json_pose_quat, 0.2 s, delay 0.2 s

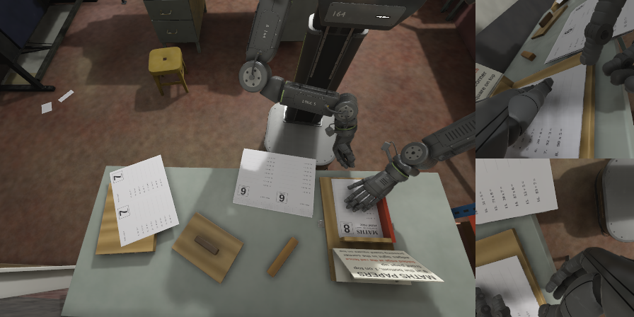R 445 74 770, 77 55 -33, -27 -19 -94, 15, tips 12 25 105, 17 53 105, 3 53 106, -10 53 102, -23 55 92. L 515 134 721, 4 -4 -100, -72 69 -5, 25, tips 47 -87 63, 22 -121 81, 4 -129 85, -15 -122 82, -33 -101 74. Base. Camera 795 -216 1484, -40 -11 -91, -18 98 -4
{"right": {"position": [0.445, 0.074, 0.770], "rotation": [0.513, -0.726, 0.375, -0.264], "gripper": 0.015, "thumb": [0.012, 0.025, 0.105], "index": [0.017, 0.053, 0.105], "middle": [0.003, 0.053, 0.106], "ring": [-0.010, 0.053, 0.102], "little": [-0.023, 0.055, 0.092]}, "left": {"position": [0.515, 0.134, 0.721], "rotation": [0.009, -0.392, 0.920, -0.025], "gripper": 0.025, "thumb": [0.047, -0.087, 0.063], "index": [0.022, -0.121, 0.081], "middle": [0.004, -0.129, 0.085], "ring": [-0.015, -0.122, 0.082], "little": [-0.033, -0.101, 0.074]}, "base": [0.000, 0.000, 0.000]}

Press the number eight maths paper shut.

{"right": {"position": [0.453, 0.038, 0.774], "rotation": [0.521, -0.720, 0.371, -0.268], "thumb": [0.012, 0.026, 0.105], "index": [0.017, 0.052, 0.105], "middle": [0.003, 0.054, 0.106]}, "left": {"position": [0.535, 0.142, 0.718], "rotation": [0.011, -0.392, 0.919, -0.026], "index": [0.022, -0.121, 0.082], "middle": [0.004, -0.128, 0.086], "ring": [-0.015, -0.121, 0.082], "little": [-0.034, -0.103, 0.072]}}
